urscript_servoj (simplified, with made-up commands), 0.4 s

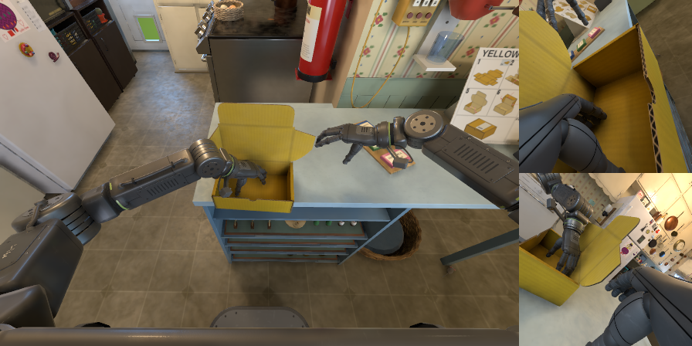R joints 53 62 -58 95 124 -48 -62, 541 -204 916, 14 39 -91, 33 85 41, 81, tips 13 -9 104, 17 87 105, 3 87 105, -10 87 103, -23 86 87. L joints 52 36 -69 105 58 -56 1, 493 29 813, 1 -1 -100, -48 88 -1, 78, tips 13 6 105, 18 -84 106, 4 -84 104, -10 -86 102, -22 -84 88. Torso joints 681. Base. Head 0 52. Camera 145 0 1344, 60 0 -80, 0 -100 0
right: servoj([0.9197, 1.0870, -1.0105, 1.6557, 2.1680, -0.8386, -1.0858])
right: rq_move(0)
right: set_thumb([0.013, -0.009, 0.104])
right: set_index([0.017, 0.087, 0.105])
right: set_middle([0.003, 0.087, 0.105])
right: set_ring([-0.010, 0.087, 0.103])
right: set_little([-0.023, 0.086, 0.087])
left: servoj([0.9008, 0.6265, -1.2005, 1.8379, 1.0174, -0.9838, 0.0181])
left: rq_move(10)
left: set_thumb([0.013, 0.006, 0.105])
left: set_index([0.018, -0.084, 0.106])
left: set_middle([0.004, -0.084, 0.104])
left: set_ring([-0.010, -0.086, 0.102])
left: set_little([-0.022, -0.084, 0.088])
set_torso([0.681])
set_base([0.000, 0.000, 0.0000])
set_head([0.0017, 0.9087])

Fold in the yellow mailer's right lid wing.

right: servoj([0.9472, 1.0334, -1.0161, 1.5966, 2.1472, -0.8558, -1.0774])
right: set_thumb([0.013, -0.008, 0.104])
right: set_index([0.017, 0.086, 0.105])
right: set_little([-0.023, 0.087, 0.086])
left: servoj([0.8982, 0.6217, -1.2067, 1.8176, 1.0215, -0.9850, 0.0088])
left: rq_move(8)
left: set_thumb([0.012, 0.006, 0.105])
left: set_index([0.018, -0.085, 0.106])
left: set_middle([0.003, -0.085, 0.106])
left: set_little([-0.024, -0.085, 0.088])
